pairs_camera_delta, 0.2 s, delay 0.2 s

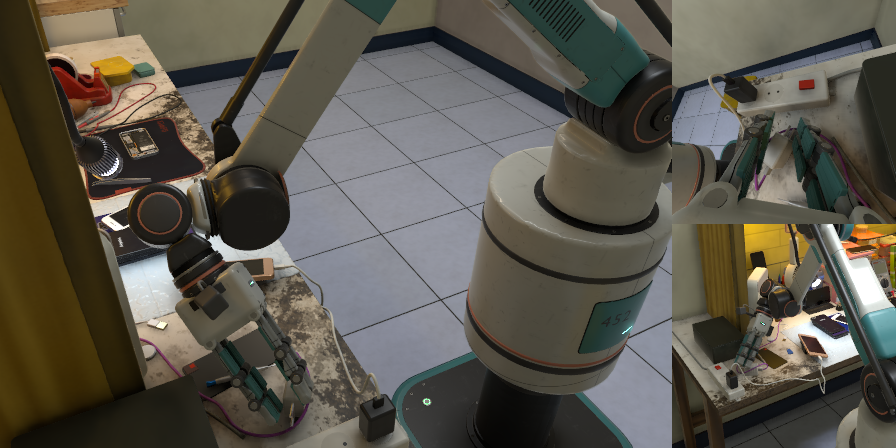R -63 200 700, 56 83 6, -83 55 10, 34. Camera 629, 0 -80 -60

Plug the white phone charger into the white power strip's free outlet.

position x=-1 y=-5 z=+0 rotation rx=-0.7 ry=+0.1 rz=+2.8 grip=-2
